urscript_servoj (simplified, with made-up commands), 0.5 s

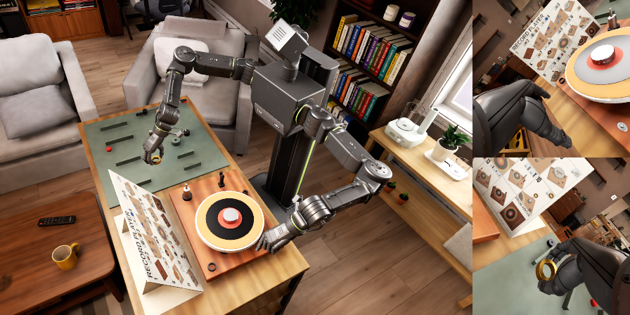R joints 106 35 -116 92 70 -50 60, 620 -133 109, 0 -1 -100, 99 15 0, 36, tips 13 15 104, 21 63 105, 6 63 105, -8 35 47, -18 34 43. L joints 95 83 -86 90 100 -63 -15, 515 459 177, -1 0 -100, -94 35 0, 53, tips 13 6 105, 13 -84 105, 5 -37 62, -8 -33 55, -18 -33 50. Torso joints 643. Base. Camera 930 734 1067, -45 -52 -73, -80 60 6
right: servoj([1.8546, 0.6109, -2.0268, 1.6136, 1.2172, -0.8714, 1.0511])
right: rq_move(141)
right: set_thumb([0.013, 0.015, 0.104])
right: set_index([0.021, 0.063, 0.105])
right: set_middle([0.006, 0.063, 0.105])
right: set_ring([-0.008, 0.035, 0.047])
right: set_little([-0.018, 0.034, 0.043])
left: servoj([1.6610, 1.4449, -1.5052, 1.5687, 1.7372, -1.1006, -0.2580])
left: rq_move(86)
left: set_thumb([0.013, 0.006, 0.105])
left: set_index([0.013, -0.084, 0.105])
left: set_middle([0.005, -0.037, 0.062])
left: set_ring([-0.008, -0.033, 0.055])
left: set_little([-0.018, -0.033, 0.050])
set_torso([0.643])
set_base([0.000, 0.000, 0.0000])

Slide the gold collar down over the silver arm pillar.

right: servoj([1.8804, 0.3386, -1.9383, 1.5495, 1.2976, -0.9370, 1.0685])
right: rq_move(188)
right: set_thumb([0.013, 0.026, 0.102])
right: set_index([0.019, 0.057, 0.104])
right: set_middle([0.006, 0.057, 0.104])
left: servoj([1.6608, 1.4454, -1.5053, 1.5695, 1.7376, -1.0999, -0.2577])
left: set_index([0.012, -0.084, 0.105])
left: set_ring([-0.008, -0.034, 0.055])
left: set_little([-0.017, -0.033, 0.049])
set_base([0.000, 0.000, 0.0003])
